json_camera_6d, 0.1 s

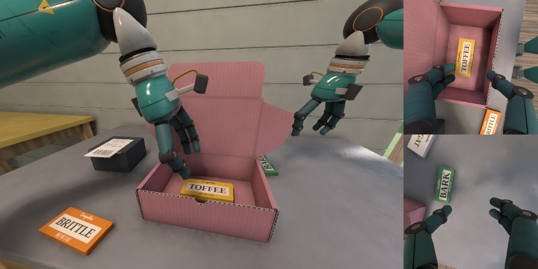R 303 -15 380, -4 82 57, 97 -11 23, 69, tips 0 -44 145, 12 42 146, -12 43 146. L -27 43 260, 34 85 39, -8 44 -89, 58, tips 0 38 145, 12 -37 147, -12 -37 147. Base. Head 0 22. Camera 266, 0 -93 -38
{"right": {"position": [0.303, -0.015, 0.380], "rotation": [-0.249, -0.557, 0.792, 0.968, -0.113, 0.225], "gripper": 0.069, "thumb": [0.000, -0.044, 0.145], "index": [0.012, 0.042, 0.146], "middle": [-0.012, 0.043, 0.146]}, "left": {"position": [-0.027, 0.043, 0.260], "rotation": [0.935, -0.274, -0.223, -0.083, 0.443, -0.893], "gripper": 0.058, "thumb": [0.000, 0.038, 0.145], "index": [0.012, -0.037, 0.147], "middle": [-0.012, -0.037, 0.147]}, "base": [0.000, 0.000, 0.000], "head": [0.001, 0.384]}

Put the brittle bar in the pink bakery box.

{"right": {"position": [0.288, -0.015, 0.399], "rotation": [-0.178, -0.534, 0.827, 0.984, -0.085, 0.157], "gripper": 0.070, "thumb": [0.000, -0.044, 0.145], "index": [0.012, 0.042, 0.146], "middle": [-0.012, 0.042, 0.146]}, "left": {"position": [-0.073, 0.046, 0.243], "rotation": [0.939, -0.281, -0.197, -0.059, 0.433, -0.899], "gripper": 0.059, "thumb": [0.000, 0.038, 0.145], "index": [0.012, -0.037, 0.147], "middle": [-0.012, -0.038, 0.147]}, "base": [0.000, 0.000, 0.000], "head": [0.001, 0.384]}
